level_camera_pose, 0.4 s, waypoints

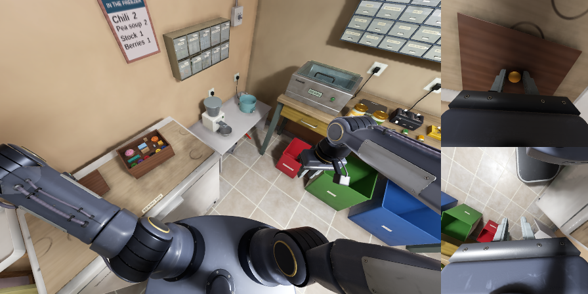R 302 473 235, 0 100 0, -100 0 4, 27. L -692 698 243, 0 100 0, -54 0 -84, 37. Base. Head 2 53. Camera 737, 0 80 60, 100 0 0
R575618309500600500400500504027 L327675311500600500446500416037 B500500500 E500500

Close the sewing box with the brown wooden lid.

L327675311500600500447500415000
